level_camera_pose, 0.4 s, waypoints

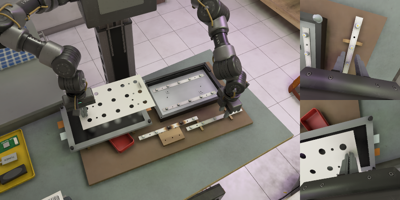R -275 905 594, 0 100 0, -93 0 -38, 1. L 318 992 655, 0 100 0, 37 0 -93, 28. Base. Camera 1053, -1 81 59, 100 1 0
R431726399500600500407500462001 L579748414500600500537500407028 B500500500

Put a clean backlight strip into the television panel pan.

R431726398500600500407500463000 L579754413499600500538500407028
